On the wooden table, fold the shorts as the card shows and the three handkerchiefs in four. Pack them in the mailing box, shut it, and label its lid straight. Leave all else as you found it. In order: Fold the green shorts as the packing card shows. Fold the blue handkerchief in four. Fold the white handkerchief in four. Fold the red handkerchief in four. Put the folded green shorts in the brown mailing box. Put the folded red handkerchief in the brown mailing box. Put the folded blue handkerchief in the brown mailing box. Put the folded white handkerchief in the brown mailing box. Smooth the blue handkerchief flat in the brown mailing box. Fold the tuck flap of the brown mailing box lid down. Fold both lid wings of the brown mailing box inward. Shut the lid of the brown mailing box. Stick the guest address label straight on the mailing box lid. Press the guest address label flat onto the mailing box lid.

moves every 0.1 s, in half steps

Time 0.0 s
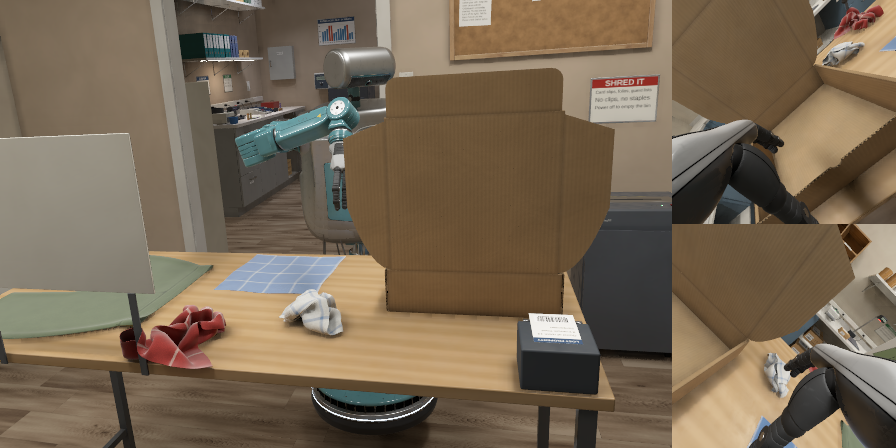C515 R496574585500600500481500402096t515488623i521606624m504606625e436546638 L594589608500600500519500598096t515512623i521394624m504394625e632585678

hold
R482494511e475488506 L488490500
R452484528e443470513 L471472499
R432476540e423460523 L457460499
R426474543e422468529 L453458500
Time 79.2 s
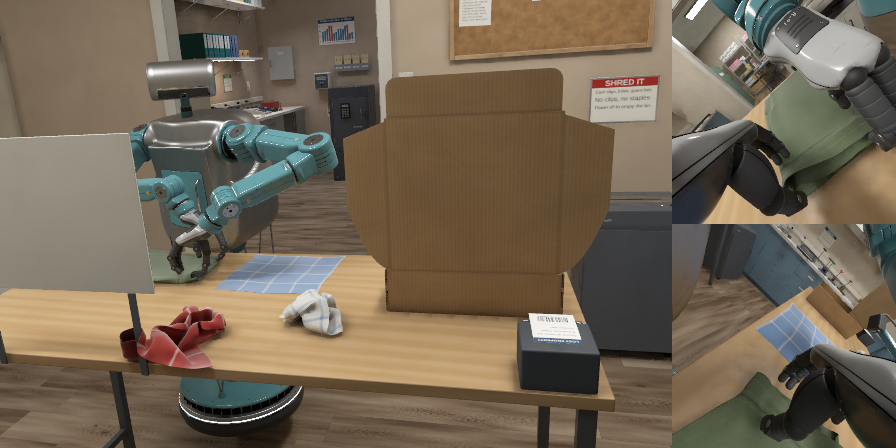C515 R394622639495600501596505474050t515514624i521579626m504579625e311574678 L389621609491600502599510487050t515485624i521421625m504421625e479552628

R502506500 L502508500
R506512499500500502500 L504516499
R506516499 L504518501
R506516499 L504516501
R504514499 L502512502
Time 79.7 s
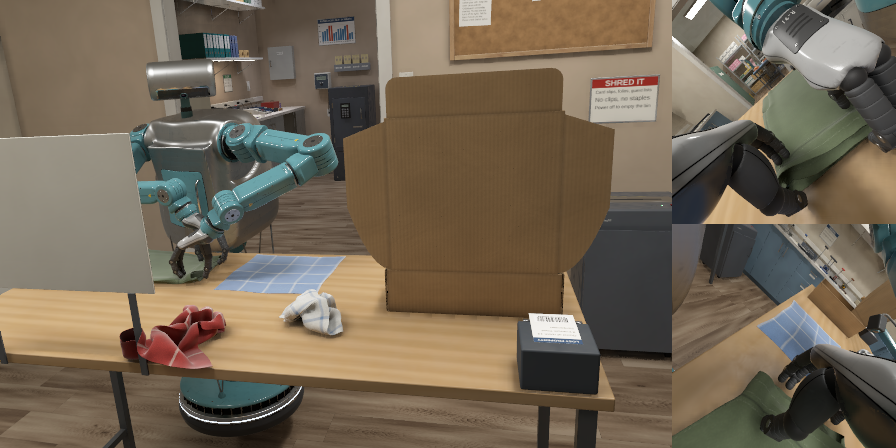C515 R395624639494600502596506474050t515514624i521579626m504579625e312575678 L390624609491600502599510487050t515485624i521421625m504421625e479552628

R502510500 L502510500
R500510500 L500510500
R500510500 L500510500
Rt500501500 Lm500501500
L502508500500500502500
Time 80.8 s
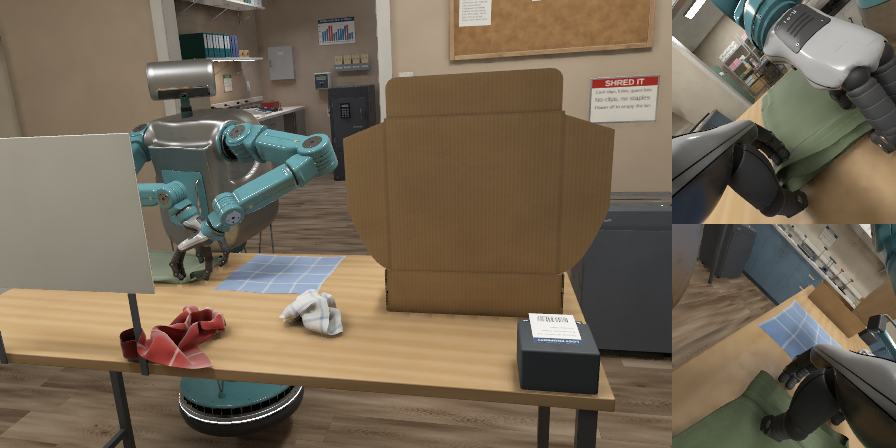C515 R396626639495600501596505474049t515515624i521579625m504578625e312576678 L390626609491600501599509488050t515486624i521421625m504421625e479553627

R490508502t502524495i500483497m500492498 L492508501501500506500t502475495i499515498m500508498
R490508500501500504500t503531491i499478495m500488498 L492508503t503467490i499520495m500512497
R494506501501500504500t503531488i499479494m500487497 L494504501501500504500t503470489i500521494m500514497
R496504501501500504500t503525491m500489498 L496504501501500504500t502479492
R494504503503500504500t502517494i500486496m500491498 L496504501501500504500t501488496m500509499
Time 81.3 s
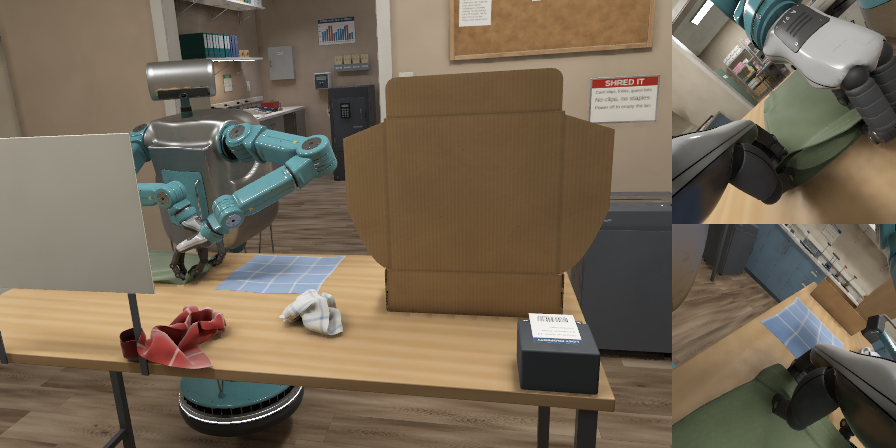C515 R394626640492600502596508474007t516541619i520561623m504565623e312576678 L388626609487599502598513488004t517456618i521438623m504436623e478554627

R492504501503500504500t502513496i500487496m500493499 L496504501501500504500t501491497i499513496
R492504501501500504500i500487496m501492499 L496504501501500504500t500493498i499512497
R492506501501500504500t501510497i500487497 L494506501501500504500t500494499i499511497m501505499
R492506501501500504500t501511496i500487496 L494506501501500504500t500491498i499512497m501506499
R490506502503500506500t501512496m500492498 L494506499i500513496
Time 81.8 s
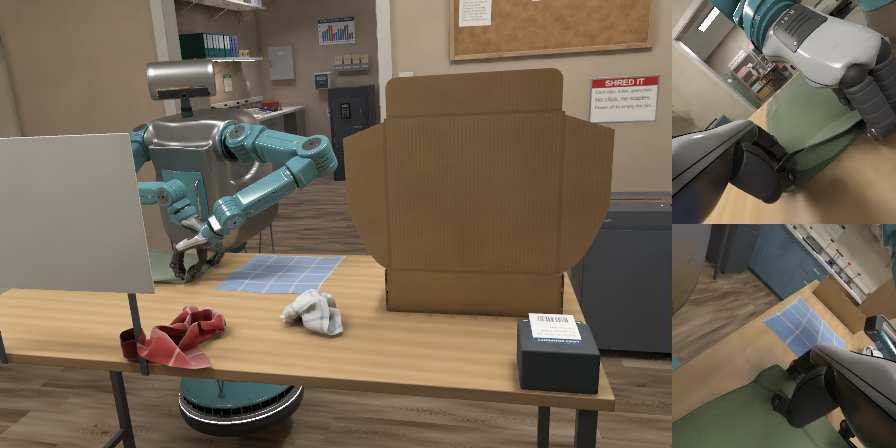C515 R393626640490599502596511474006t516541621i521560624m505563624e312575678 L387626610483598502598517488003t517457620i521439624m504439624e478554627

R490508502503500506500t502516493i499485494m500491497 L494508499t501487495i500516495m500507498
R492508501503500506500t502521491i499481493m500489496 L492510499t501482492i499519493m500509497
R492508501501500506500t503523489i498479492m500488496 L492510501t502479490i498521491m500510496
R490508502501500508500t503525488i498478491m500488495 L492510501t502477488i498522490m500511495
R490508504t503527487i498477490m500487495 L492512499t503476488i500523490
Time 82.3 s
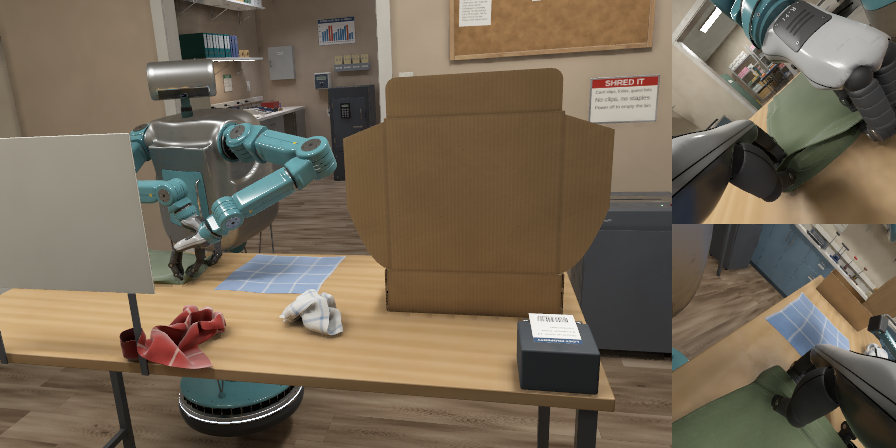C515 R392626640486599503596515474005t515541621i519560625m504561625e312574677 L385626610482598502598518488001t517456620i519439625m504441624e478554626

R490510502503500504500m500488495 L494512499
R490510502t505527486i502476489m501488495 L494512499i504523490m501510496
Rt504527486m501487495
Lt502476488i502524490
Ri500476489 Lt499475487m501510495
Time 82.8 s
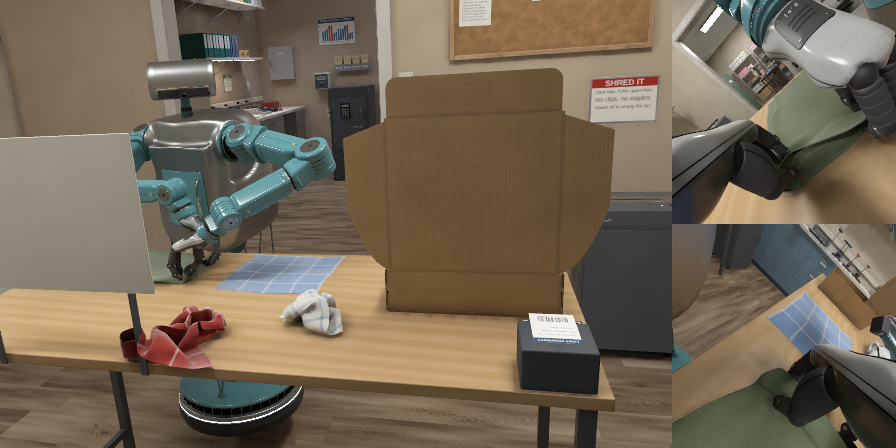C515 R391626641484599504595516475002t513542621i518559625m504559625e312573677 L384626610482598502598518488000t521456620i524440625m504443624e477555626

Rt506528486 Li496524489
R494510499m501487494 Li498525489m501511496
Ri499476489
Rt505528485
Ri498475488 Lt499474486i497526488m500511495
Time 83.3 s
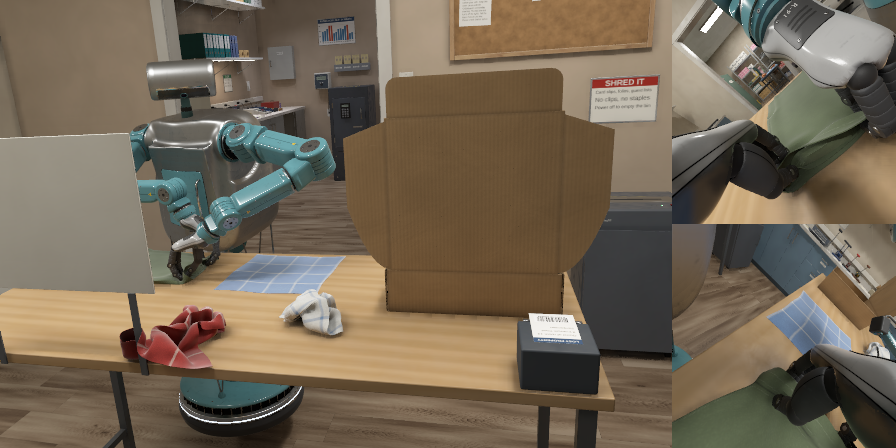C515 R391626641484599504595516475002t514542621i521559625m505559625e312573677 L384626610482598502598518488000t522456621i523440625m505443624e477555626

hold
hold
hold
Lt499475486
R494500501 L500502500
R492484501 L498484500499500496500
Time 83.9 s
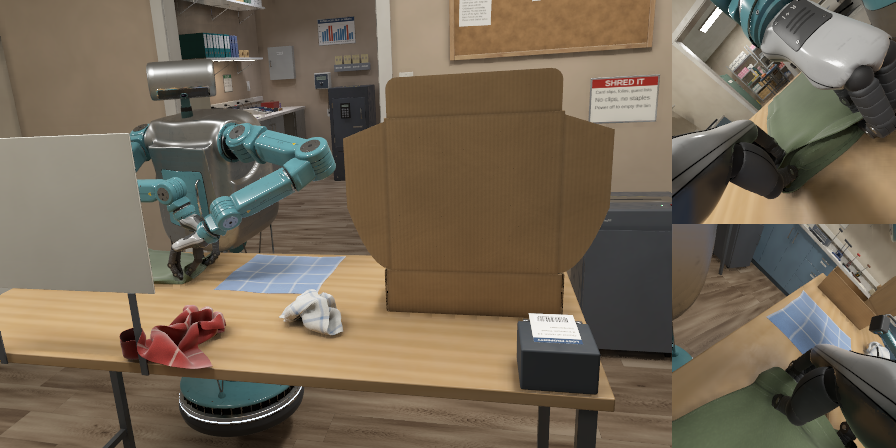C515 R390625641484599504595517475002t515542622i522558625m505559625e312573677 L384625610483598502598517488000t521455621i519440625m505444624e477555626

R494468501500500498500 L496468499499500496500
R496458503499500496500t505529485 L494456499t499474486i501526488
R494456503e485476496 L494452501500500498500
R490456502500500498500m500486494e483474497 L490454502499500496500m500510495
R488456502499498496500e479472497 L486456500499500496500i500527488
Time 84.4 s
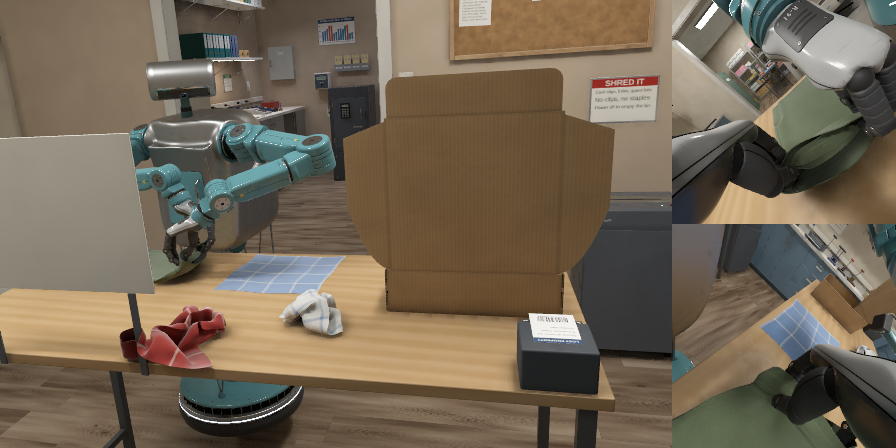C515 R388614641486599503596514474002t515542622i522558625m505559626e308568676 L382614610486599502598514488000t522455621i520440626m504445624e478552627

R486456502i497475488e477464496 L484456503t499474485
R484458503501500496500t505530484e475464498 L484458503499500496500t499473485
R484462503e476466500 L484462503i500527487m501510495
R482466503500500498500m500486493e474462502 L482466503500502498500
R482468503500498498500e476464502 L480468503502502498500
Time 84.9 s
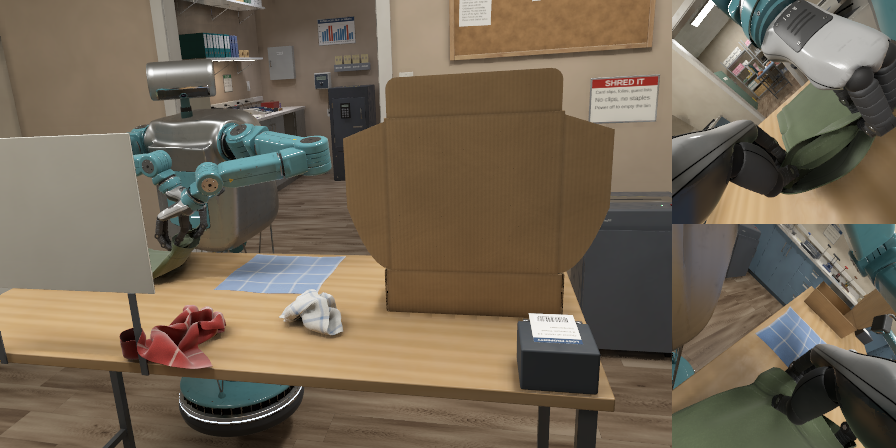C515 R384604642489599503596512475002t515541622i522558625m505559626e302559675 L378604611488599501598512487000t522455621i520440626m504446624e476552624

R486474502i498475488 L484474501500500498500
R492488501502500498500 L494488501i500528487
L498496500500500500500
R502500500500500500500
Lt499472484m500510495
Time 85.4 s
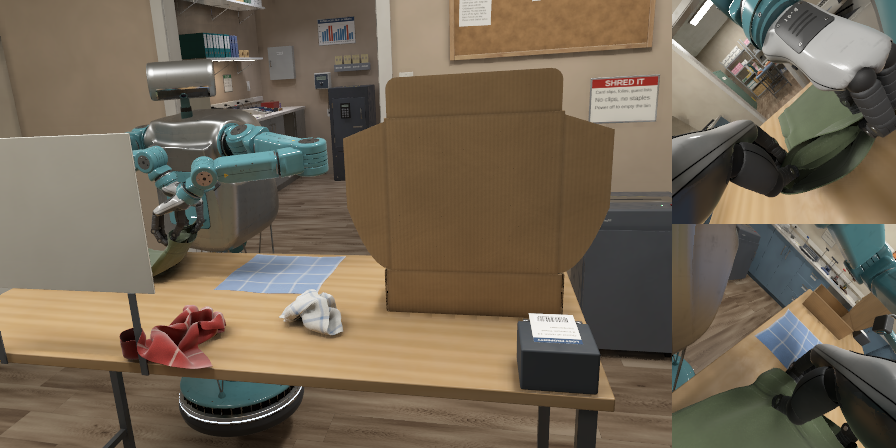C515 R383601642490599503596511475002t514541622i521557625m505559626e300556676 L376601611489599501599511487000t522455621i520440626m504446624e474553623

R500500500
hold
Lm501510495
R494492501e490490504 L494494501
R480478503500500498500e477472506 L482478503500500498500
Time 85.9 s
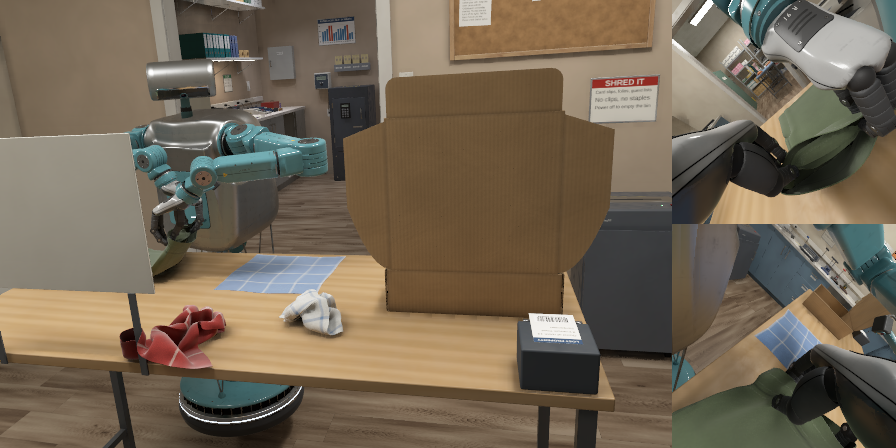C515 R382601642490599503596511475002t514541622i521557625m505559626e299555676 L376601611489599501599511487000t522455621i520440626m503447624e474553622

R470466505499500496500e467464509 L470464505499500496500
R466462506499498496500e464466514 L466460506499500496500
R468464505499498496500e466464516 L466464506499500496500
R468470505e468468515 L468470505499500496500
R468474505502500498500e470480515 L468474505
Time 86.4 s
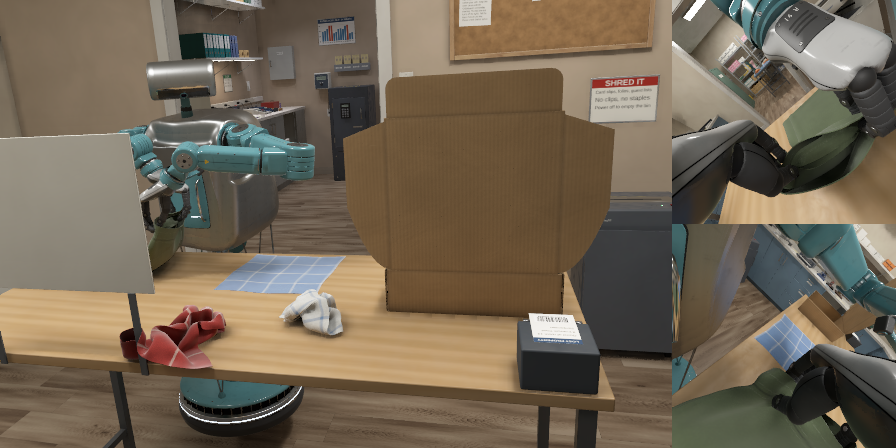C515 R373591643493600502597507476002t514541622i521557625m505559626e290546679 L367591612493600501599507487000t522455622i520440626m503447624e465554616

R468476505501500496500m500485493 L468476503500500498500
R468476505 L468476505499500496500
R468476505500500498500 L466476506e460492478
R466478506500498498500t505531484i499475488 L466478506500500498500
R464482506500498498500 L466482506500502498500
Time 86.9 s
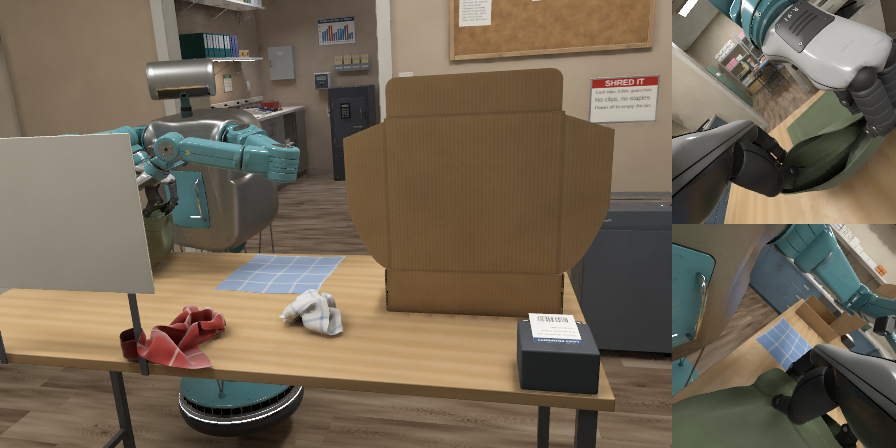C515 R365585644495600502597505476002t514541622i521557625m505559626e283544684 L359585614495600501599505487000t522455622i520440626m503447624e455553610

R464486506500500498500 L464484504500500498500
R464484506499500496500t506532483i499474487 L462484504499500496500
R463484506 L463484506
R463486506 L463484506500500498500m502509495
R464486506500500498500 L463486506500500498500
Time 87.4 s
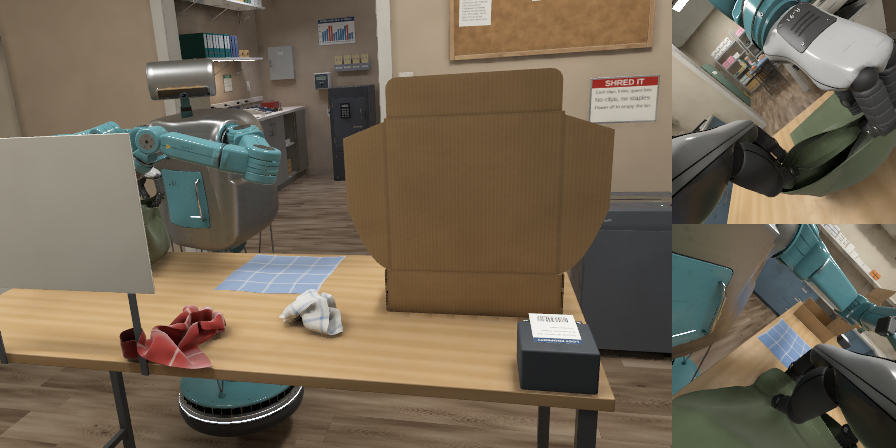C515 R355581646498600501597502476002t515541623i521557626m506559626e275544689 L349581615498600501599502486000t522455622i520440626m504447624e443553605

R463490506499500496500 L461490506
R461494506 L461494506498500498500
R461494506502498498500 L461494506499500496500
R461494506502498498500 L461494506
R459494507500500498500 L459494507500500498500
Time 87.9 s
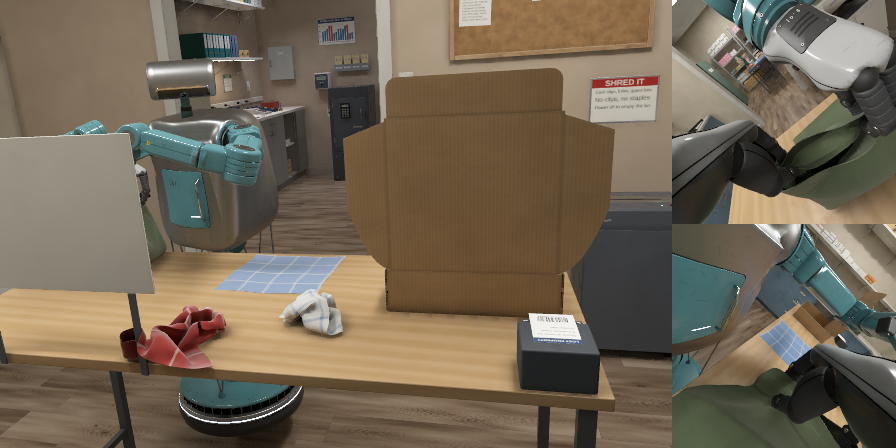C515 R344579648501600501597500477002t515541623i521557626m506559626e269546696 L338579617501600500599499486000t522456622i520440626m504447624e431551603

R461496506499500496500 L461496506
R461500506 L461498506498502498500t498471484
R461504506500498498500 L460502505499500496500e455490499
R461504506 L460504505499500496500e456490501
R461504506500500498500 L461504506i499528487e458494503
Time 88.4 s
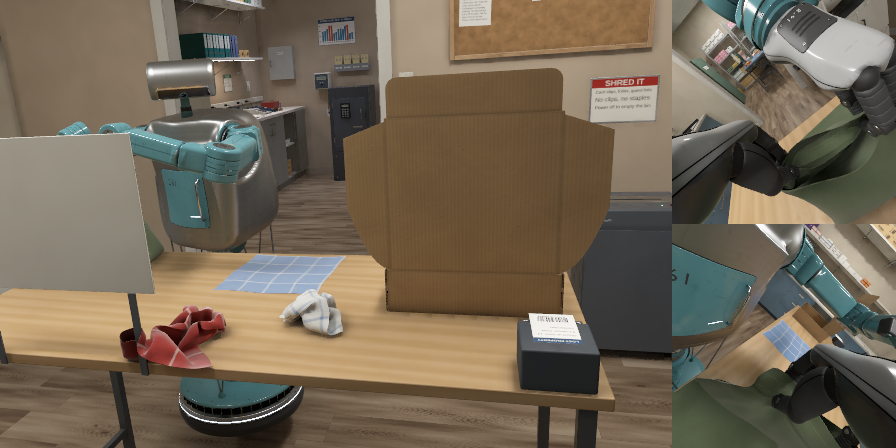C515 R334580649503600500597497478001t515541623i521557626m506559626e263549703 L328579618504600500599496485000t522455622i520440626m504447624e419550603

R463502506499500496500 L461504506500500498500
R463504506 L461506506500500498500m501510495
R460510505500500498500 L461510506
R462512504500500498500 L463512506500500498500t498470483
R464512506499498496500 L463512506499500496500i498528486
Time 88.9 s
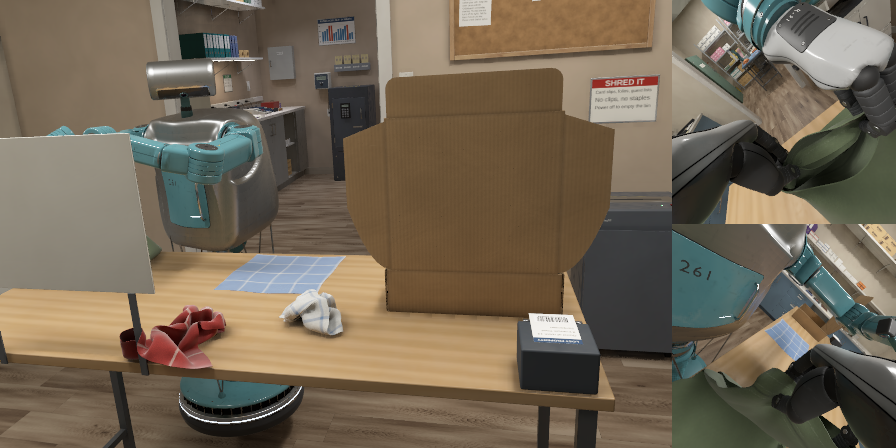C515 R324582651506600499597494478001t515541623i521557626m506559626e259552709 L318582620506600500599494486000t523456622i522441626m506447624e408550604

R463512506 L463512506
R463514506500500498500 L463512506498500498500
R463518506500500498500 L463518506
R457524507499500496500 L459524507499500496500
R453528508499498496500 L454530505
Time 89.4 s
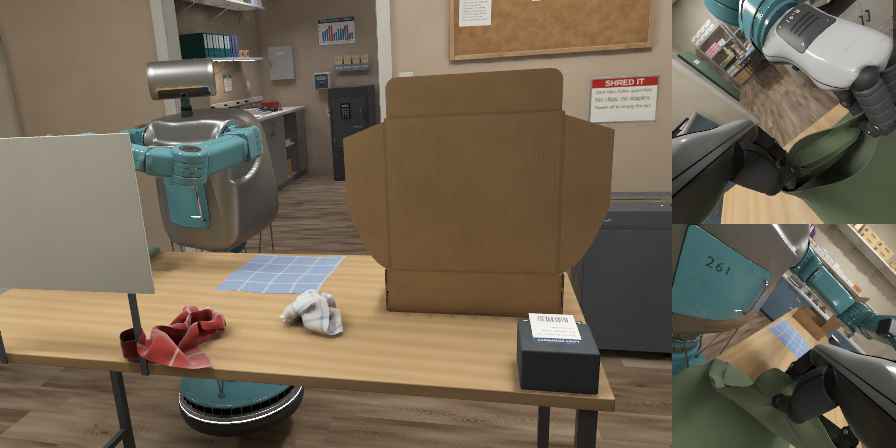C515 R313587652509600499597491478001t515542623i521557626m506559626e256556716 L307586621509600499598491485000t523456622i520441626m506448624e397551607

R451532508499498496500 L450532506499500496500
R455534507499500496500 L455534507499500496500
R459538507499500496500 L459538507497502496500
R463540506 L461542506497500496500
R464542506499498496500 L463544506499500496500
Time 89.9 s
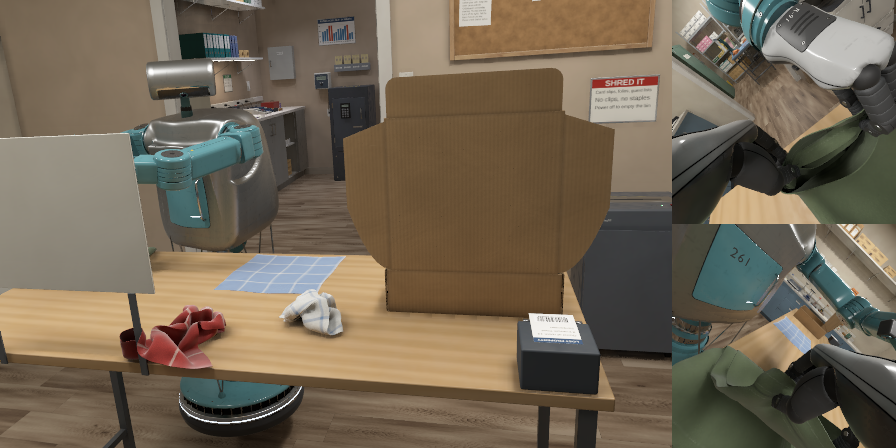C515 R302597654513599498597487479001t515542623i521557626m506559626e254562723 L296597623513599498598486485000t523456622i520441626m506448624e385554613

R466542506 L466542506
R472542505499500496500 L472542505500500498500e471510519
R478542504499500496500e498514512 L478542504497500496500
R480542503e500512510 L480542501
R482534503498500498500e501510508 L482534503500500498500
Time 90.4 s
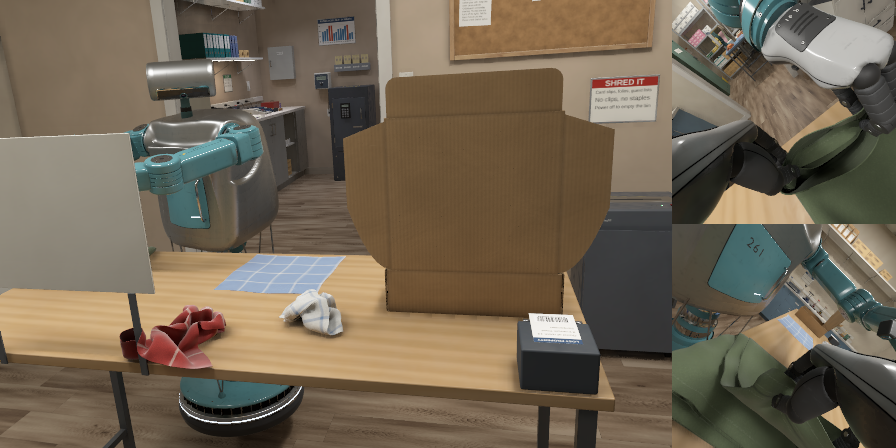C515 R295608655516599498597483480001t515542622i521557626m506559626e254567727 L289608624516599497597483485000t523456622i520441626m506448624e376557619

R490518502 L492518501
hold
hold
L500500500
R500502500 L498502500
R498512502499500494500 L496512501499500494500
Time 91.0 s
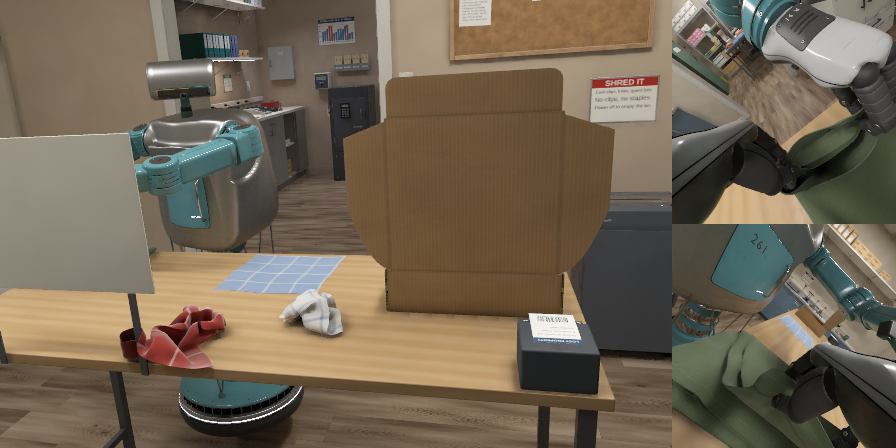C515 R295609655517599497596483480001t515542622i521557626m506559626e254568728 L288609624517599497597483485000t523456622i520441626m506448624e375558620

R494522503500500488500 L494522503498498488500
R490528504500502486500 L493530505498498486500
R491530506498502486500 L493530505496498487500
R493532505498502486500 L494530503496498487500
R492532503498502486500 L494530503496498487500
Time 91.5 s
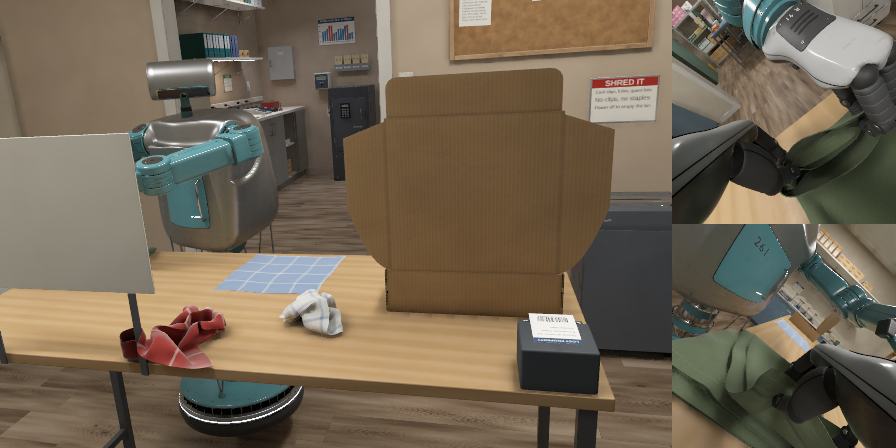C515 R293616656528596496593471479001t514542622i521557626m506559626e255573730 L287616625528596496595471487000t523456622i520441626m506448624e367559628

R492532503498502486500 L492532503498498486500
R493530505498502486500m499484492 L492530503498498486500
R495520505 L496520503496498490500
hold
Li499528487
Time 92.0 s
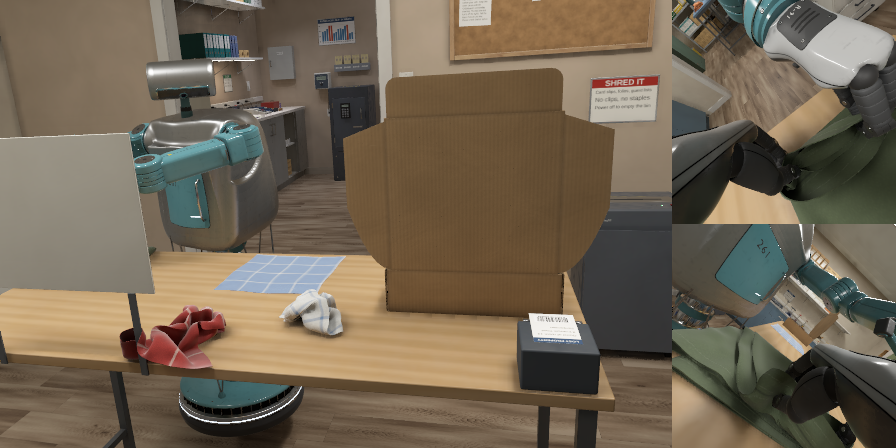C515 R292622657537593494590463478000t514542622i521557626m503558626e257578731 L286622626537593494592462489000t523456622i520441626m506448624e359560638

L500502498500500500500
hold
hold
Lt497469482
R498502500502500500500t506529485i498476488m502487493 L498500500t497471484i498526487m499508495
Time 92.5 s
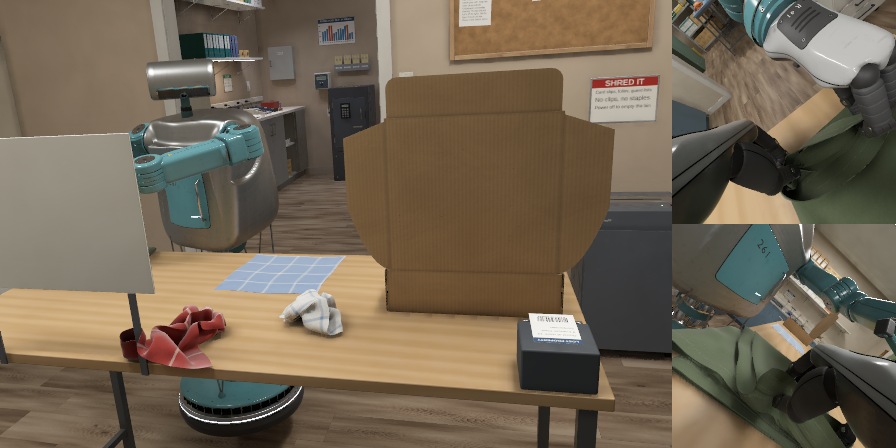C515 R292622657537593494590463478000t514542622i521557626m503558626e257578731 L286622626537593494592463489000t523456623i521442626m506448624e359560639

R492500501t504516493i499486494m502493496 L492498501t495485493i499515493m499502498
R490498502501500504500t502498500i499498498m501500498 L490498502500500502500t492502500i500504498m499495501
R492498503502500510500t501486502i500508500m501508499 L490496502502500510500t491515502i500493500m499486502
R494496503502500514500t501490502i499504500m500503500 L494496501503500516500t490510502i500499500m499492502
R494496501503500516500t501485501i500510500m500509500 L496496501503500516500t493514501i500493500m499490501
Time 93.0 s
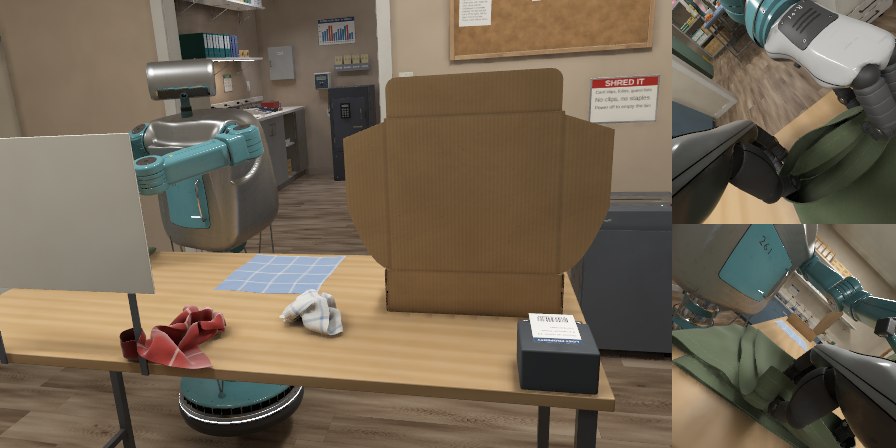C515 R290621657530595495593469478016t515532624i521563625m504563625e256576731 L284621626530595495595470488015t515468624i521438626m504438626e361560636

R492496501503500518500t500494501i500505500m500504500 L494496501503500518500t495507500i500498500m500498500
R490498502503500520500t500492500i500508500m500510500 L488498502503498520500t497512499i500493499m500493499
R488498502504500524500t500498500i500502500m500503500 L488500502504498522500t498505500i500498500m500499500
R486498502504500524500t500495500i500505500m500506500e491474497 L486500502504498524500t500509499i500493500m500494500
R484498503504500524500t500497500i500502500m500502500 L486500502504496524500t501505500i500496500
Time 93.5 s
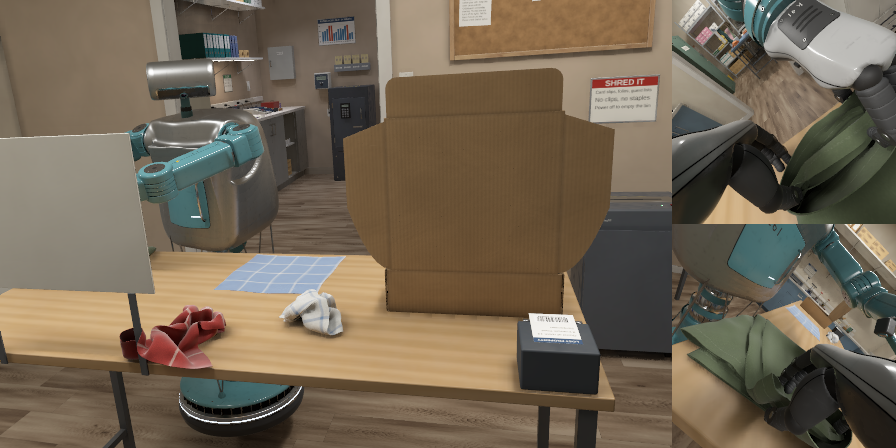C515 R286621658511599498597489477033t515523624i521571625m504572625e254571731 L280621627511599498599489489034t512480624i521431626m504431626e369564628

R486500502504500524500t500495500i500505500m500504500 L486500502504496524500t501508499i500493500m500493500
R487500504503500520500t500497500i500504500m500502500 L487500504504498522500t502505500e521512482
R483500505502500514500 L484500503503498516500
R480500503504502512500 L482500503500498512500t502501500
R480500503504502510500 L481500505500498510500t501499500
